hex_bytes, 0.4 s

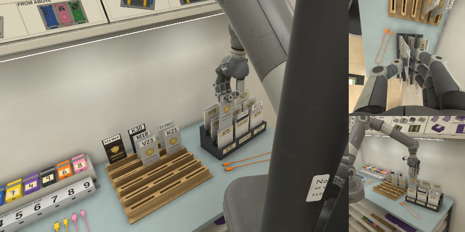R 174 437 814, -16 98 8, -58 -16 80, 0, tips 0 -10 175, 30 9 177, 0 9 177, -30 8 177. Camera 735, -6 53 85, 99 11 0

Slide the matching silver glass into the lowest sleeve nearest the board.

849773AE780C74E7E2FFF800800800800800800800800800800800800
